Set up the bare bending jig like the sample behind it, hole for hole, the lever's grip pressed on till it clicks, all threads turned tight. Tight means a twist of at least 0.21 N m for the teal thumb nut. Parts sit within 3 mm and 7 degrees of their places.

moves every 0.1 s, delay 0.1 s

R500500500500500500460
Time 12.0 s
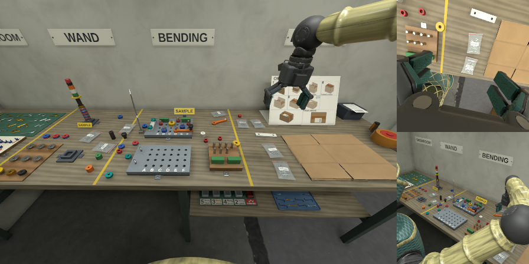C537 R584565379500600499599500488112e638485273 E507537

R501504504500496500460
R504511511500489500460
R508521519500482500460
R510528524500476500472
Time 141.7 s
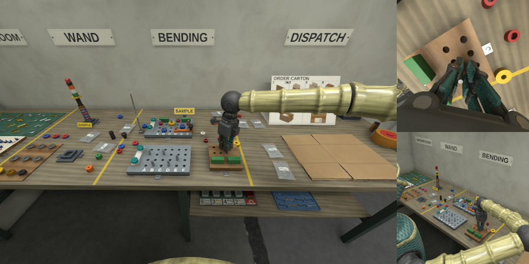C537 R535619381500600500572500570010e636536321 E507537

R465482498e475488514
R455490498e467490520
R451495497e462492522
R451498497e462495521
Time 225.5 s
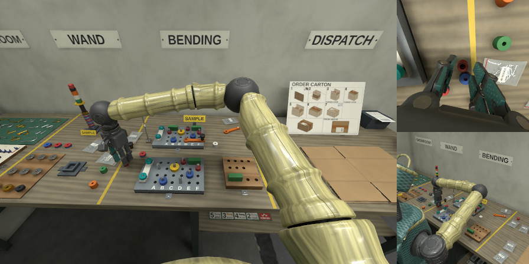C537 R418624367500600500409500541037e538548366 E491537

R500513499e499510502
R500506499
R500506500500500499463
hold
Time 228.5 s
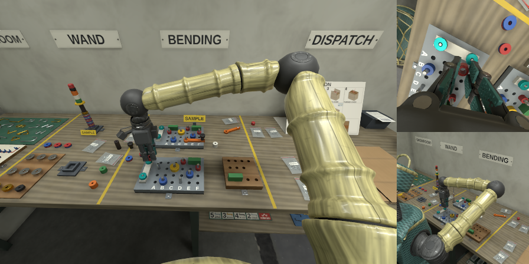C537 R457610357499600500495500600020e575528360 E491537

R513510497500508499500
R504507499499503499500
hold
hold
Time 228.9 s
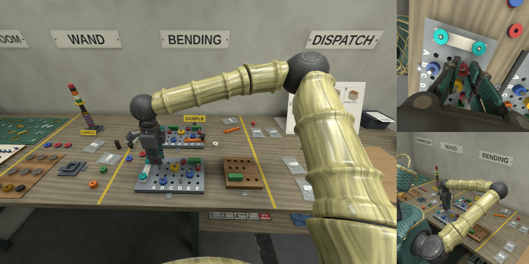C537 R460612356500600500503500600020e577529360 E491537

hold
R500502499
R500503499
R500504499
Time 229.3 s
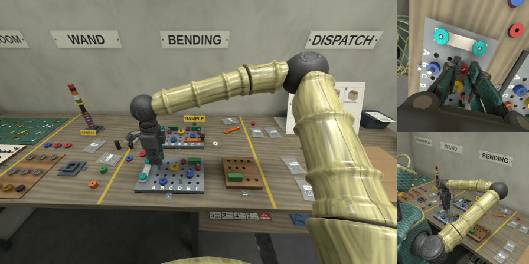C537 R460613356500600500503500600020e577529360 E491537

R500505500
R500505500
R500505500
R500505500
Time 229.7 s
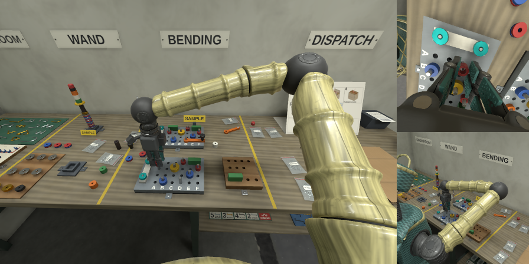C537 R460615356500600500503500600020e577530360 E491537

R499505500
R499504500
R500504500
R500504500
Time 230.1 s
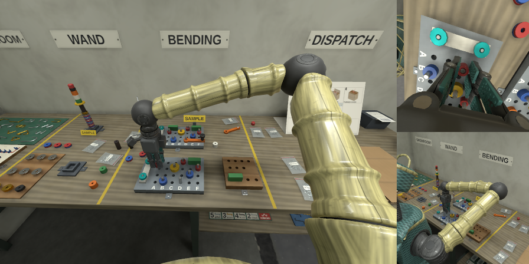C537 R460617356500600500503500600020e577530360 E491537

R500505500e501506502
R500505500
R500505500
R500505500
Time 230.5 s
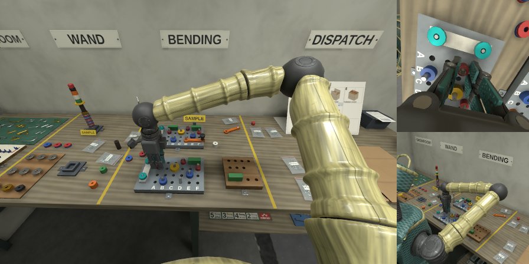C537 R460619356500600500503500600020e577532361 E491537

R500505500
R500505500
R500504499
R499503499
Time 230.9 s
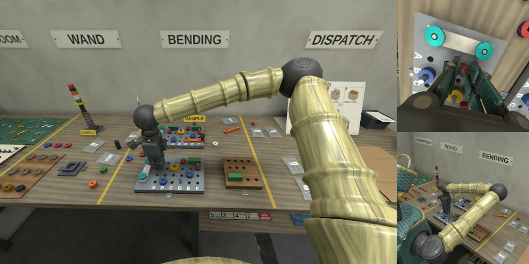C537 R460621356500600500503500600020e576533361 E491537

hold
R500503500
hold
R500500500500500500500
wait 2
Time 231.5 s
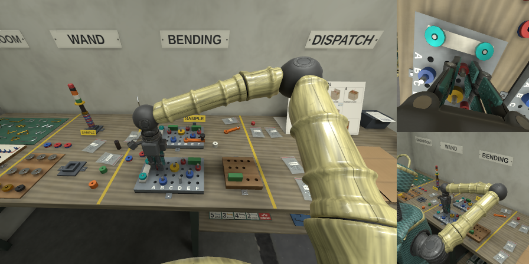C537 R460621356501600500503500600019e576532361 E491537

hold
R500500500500500500510
R500500500500500500509
hold
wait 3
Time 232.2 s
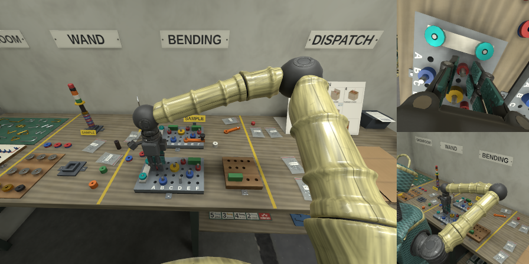C537 R460621356500600500503500600029e576532361 E491537

R499499500
R500491500
R502481499500500501503
R517478496e522490492
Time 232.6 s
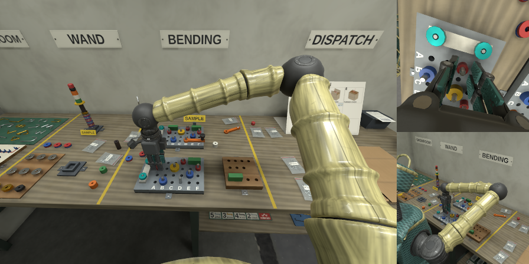C537 R460619356500600500503500600029e576531361 E491537

R536481493e538494489
R548488492e549497486
R552494491e552500484
R552497491e552503482
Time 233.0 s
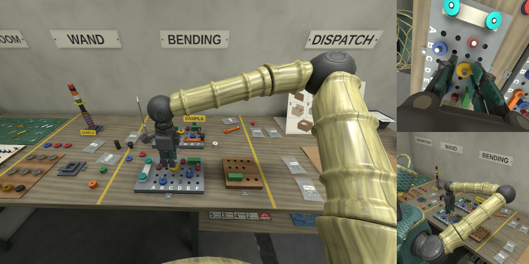C537 R476612353499600500503500600032e591528356 E491537

R552499491e552506480
R553500491500500499500e552507477
R553500491e552508474
R553501490e552510471
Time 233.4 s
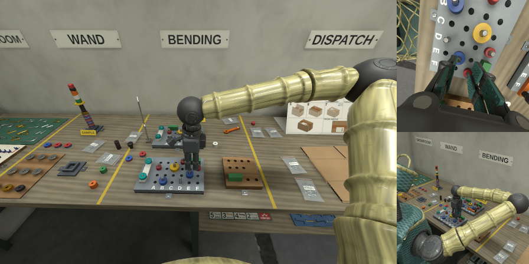C537 R503611348499600501503499600032e621531344 E491537

R553501490e552512468
R553501491e551515465
R552502491e550518463
R546504492e543518465
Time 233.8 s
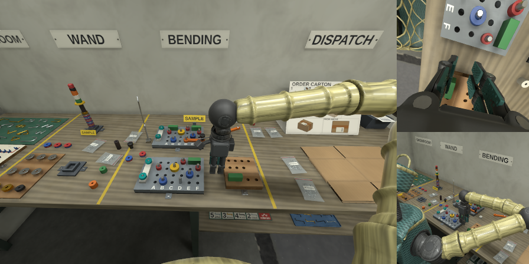C537 R526612344499600500503500600032e644538328 E491537

R539505493e536516468
R528506495e524514477
R517507497
R508506499
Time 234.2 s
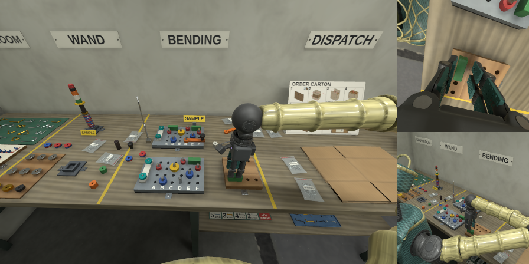C537 R539614342499600500503500600032e656545317 E491537

hold
hold
hold
hold
R500502500
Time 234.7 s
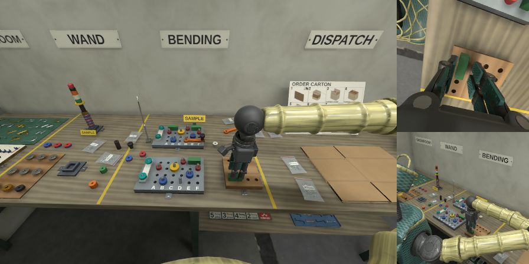C537 R539615342500600500503500600032e657545317 E491537

R500504499
R499508499
R499510500
R500507500
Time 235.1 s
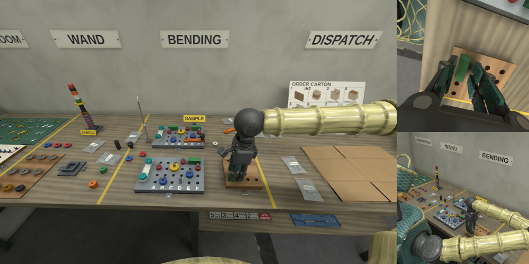C537 R539617341500600500503500600032e657545317 E491537

R500503500
R500501500
hold
R500500500500500500468
hold
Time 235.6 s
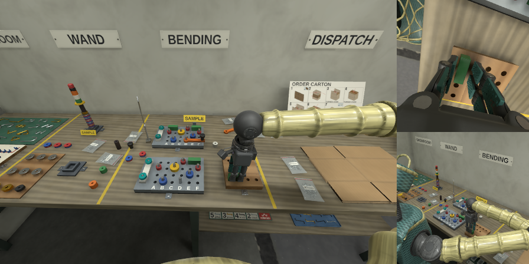C537 R539619342500600500503500600032e657546318 E491537

R499500499
hold
hold
hold
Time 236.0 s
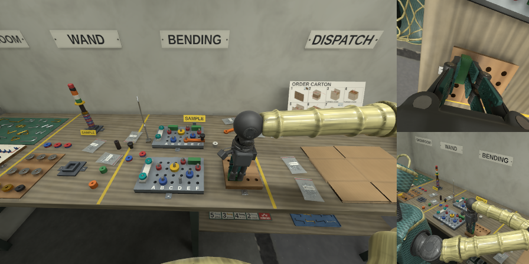C537 R539619341500600500503500600019e657546318 E491537

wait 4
R497488500
R493476501
R477472506e479481517
R459476511e464477531
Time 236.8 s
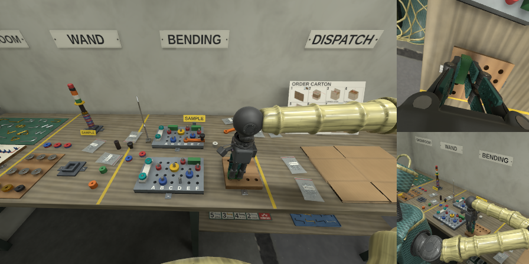C537 R537613342500600500503500600019e652541321 E491537

R450481515e454474537
R449483514e452476535
R449485514e451479532
R448487515e450482529
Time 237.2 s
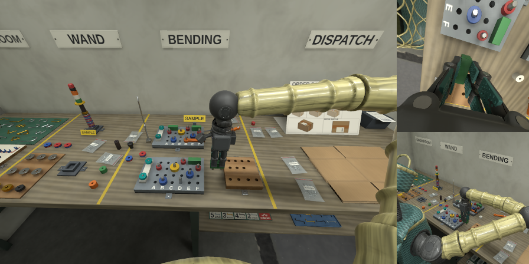C537 R518605348500600500503500600019e637533333 E491537

R448490515e450485527
R447491515e449487525
R446495516e448489523
R447500516e448495522
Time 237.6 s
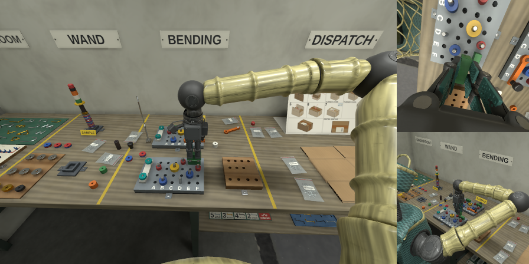C537 R492600355500600500503500600019e608524348 E491537

R450509515e450501521
R453518514e453505519
R462524512e461510516
R471526509e470514514
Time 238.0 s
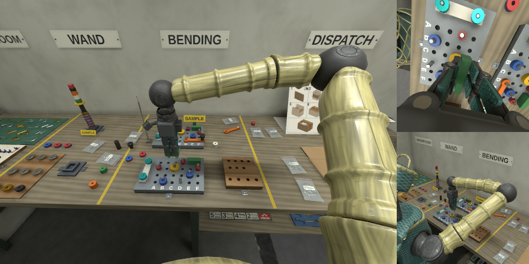C537 R471605362500600500503500600019e587526357 E491537

R484522506
R493516503
R498508501
hold
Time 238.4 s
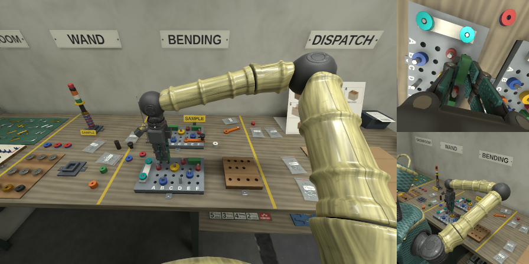C537 R464614364500600500503500600019e581529359 E491537

hold
hold
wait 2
R500501500
R501502500
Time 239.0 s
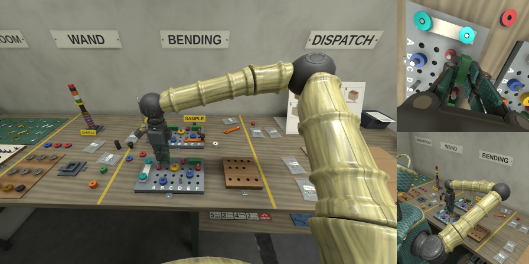C537 R464614364500600500503500600019e582530359 E491537

R500503500
R500504500
R500505500
R500505500
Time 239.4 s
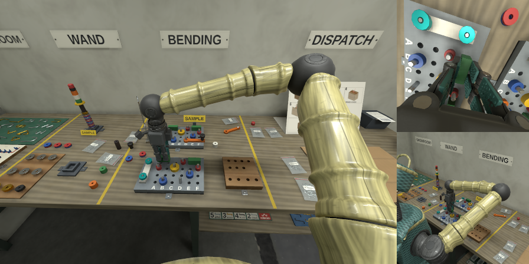C537 R465616364500600500503500600019e582530359 E491537

R500505499
R500504499
R500504499
R499504500
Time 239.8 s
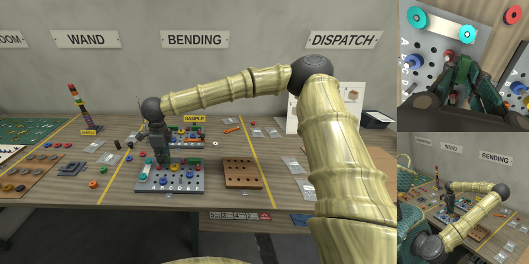C537 R465619364500600501503499600019e581531360 E491537

hold
hold
hold
R500500499500500500510
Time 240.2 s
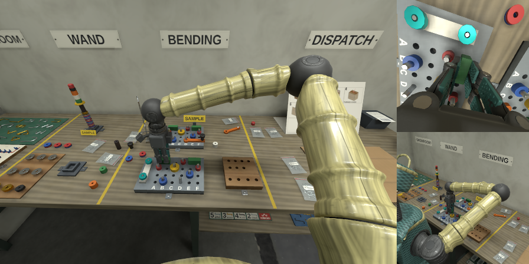C537 R464619364500600500503500600019e581531360 E491537

R500500499500500500505
R500500500
Re500504501
hold
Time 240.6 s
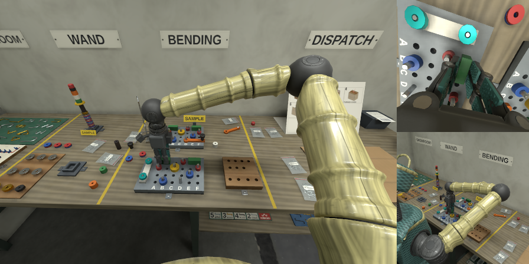C537 R464619364500600500503500600025e581532360 E491537

hold
R498493501
R494483503500501500500
R484476509500504500517e486490499
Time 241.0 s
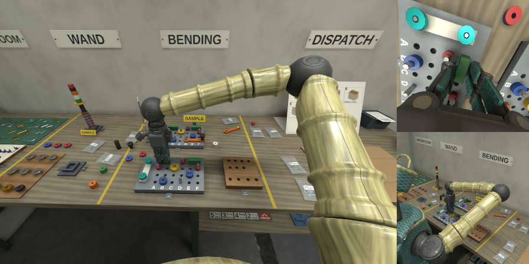C537 R463616365500600500504500600025e580530360 E491537

R471475517500507499500e473493502
R461483524499509499500
R456492527500509500500
R454500528501509501500e454504505
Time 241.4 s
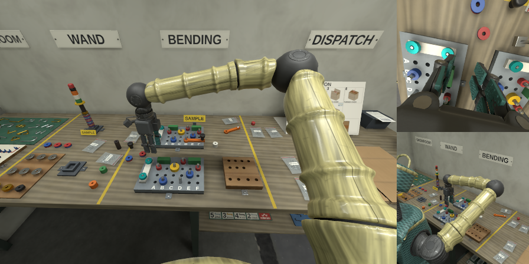C537 R450608373501600499514501599042e570528360 E491537

R454505529501510501500e453510505
R455510529500510500500e452513504
R455511528500509500500e452514502
R458512525501508501500e455514500
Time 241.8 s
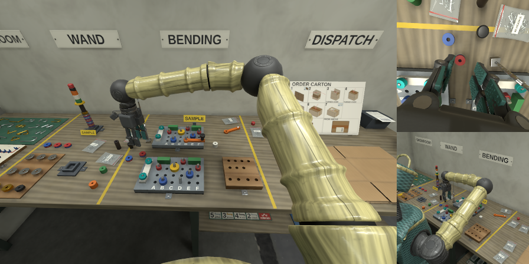C537 R430611386501600499529501596042e549532362 E491537

R465513522502508501500e462514499
R474513517502506501500e471513499
R484512511501503501500
R492509505
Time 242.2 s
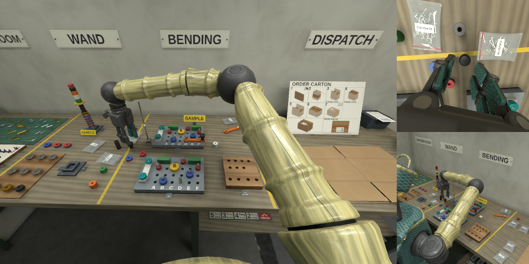C537 R416616394500600499538500592042e531538362 E491537

R497505502
R499501500501500500500
hold
hold
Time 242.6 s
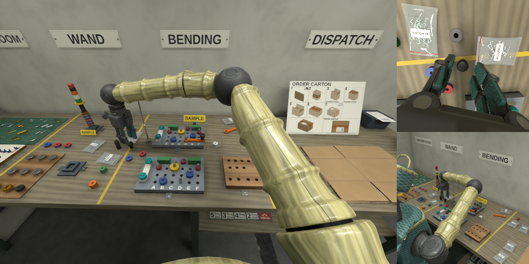C537 R415618395500600500539500592042e529539362 E491537

hold
hold
R501500500
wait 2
R500500500
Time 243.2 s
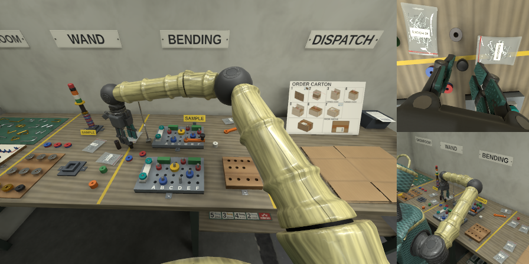C537 R415618395500600500539500592042e529539362 E491537

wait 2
R499504500
R497509500
R497515499
R499519499e499511503
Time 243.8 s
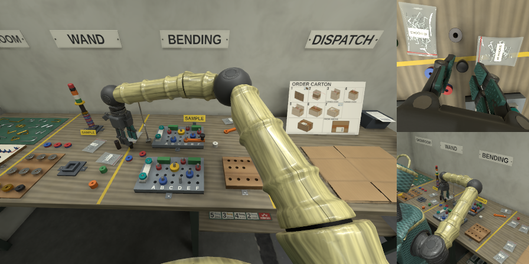C537 R415620395500600500539500592042e528540362 E491537

R501513500
R501506501
hold
hold
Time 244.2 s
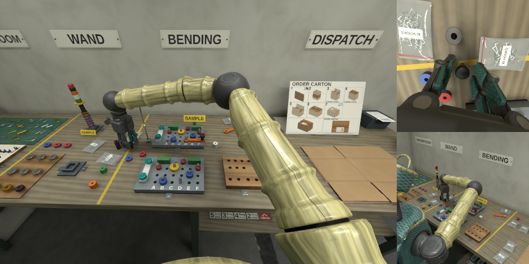C537 R414626395500600500539500592042e528543363 E491537

R500500500500500500460
R500500500500500500460
R500500500500500500460
R500500500500500500472
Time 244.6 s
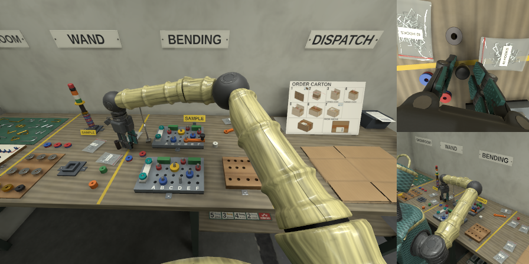C537 R414626395500600500539500592025e528543363 E491537

hold
hold
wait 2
R500487497
R502474493
